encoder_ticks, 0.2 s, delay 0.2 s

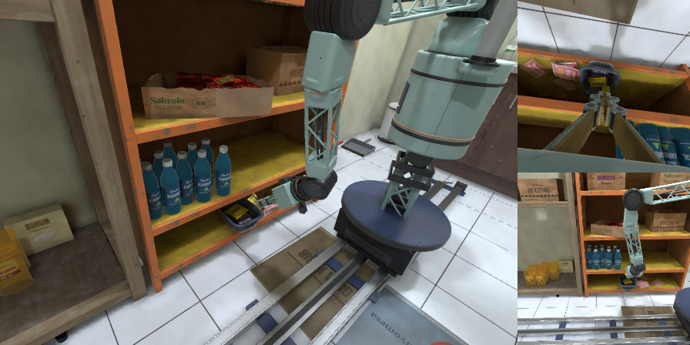R joints -63 94 101 69 -49 20, 516 430 333, 67 -23 -70, 34 94 1, 2. Torso joints 97. Base. Camera 165 1221 1005, 37 -77 -52, -87 -48 9
1331,3115,3196,2831,1488,2279,2,97,0,0,2048

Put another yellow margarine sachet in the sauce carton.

1303,3016,3251,2907,1516,2216,2,97,0,0,2048
